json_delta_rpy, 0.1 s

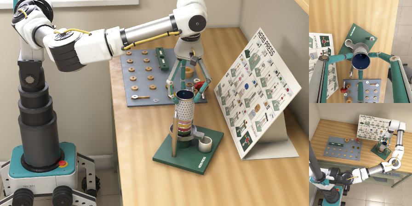R 536 -539 193, -1 -1 -100, -87 50 1, 53, tips 0 -32 198, 29 17 199, -28 17 199. Base. Camera 272 -1814 1025, 11 83 -55, 99 -12 2

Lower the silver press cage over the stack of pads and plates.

{"arm": {"position": {"x": 0.0, "y": -0.2, "z": -2.0}, "grip": 0.22}}
